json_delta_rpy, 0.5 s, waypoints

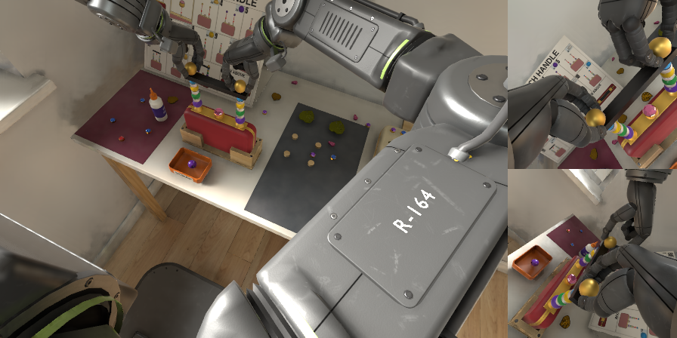R 532 -33 255, 0 -2 -100, -3 100 -2, 17, tips 12 24 104, 21 53 105, 6 54 105, -8 34 53, -18 33 48. L 529 89 256, -1 1 -100, -99 17 1, 18, tips 12 -25 104, 20 -56 105, 5 -55 104, -8 -34 51, -18 -33 46. Base. Camera 149 -220 644, 47 17 -87, 41 -91 4

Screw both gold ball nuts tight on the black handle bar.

{"right": {"position": {"x": -2.0, "y": 1.6, "z": 1.3}, "rotation": {"roll": 0.3, "pitch": 0.0, "yaw": -54.7}, "grip": 0.02, "thumb": {"thumb_x": 2.0, "thumb_y": 16.9, "thumb_z": -4.9}, "index": {"index_x": -2.1, "index_y": -9.8, "index_z": -2.9}, "middle": {"middle_x": -1.0, "middle_y": -8.0, "middle_z": -2.2}, "ring": {"ring_x": 0.0, "ring_y": 0.0, "ring_z": -2.9}, "little": {"little_x": 0.3, "little_y": 0.5, "little_z": -3.0}}, "left": {"position": {"x": 0.0, "y": 1.3, "z": 0.3}, "rotation": {"roll": -0.4, "pitch": -0.3, "yaw": -55.1}, "grip": 0.02, "thumb": {"thumb_x": 1.2, "thumb_y": -14.7, "thumb_z": -5.1}, "index": {"index_x": -0.9, "index_y": 9.9, "index_z": -2.9}, "middle": {"middle_x": 0.0, "middle_y": 6.7, "middle_z": -3.0}, "ring": {"ring_x": 0.0, "ring_y": -1.0, "ring_z": -3.5}, "little": {"little_x": 0.0, "little_y": -1.1, "little_z": -2.4}}, "base": {"forward": 0.1, "left": -0.1, "turn_left": 0.0}}
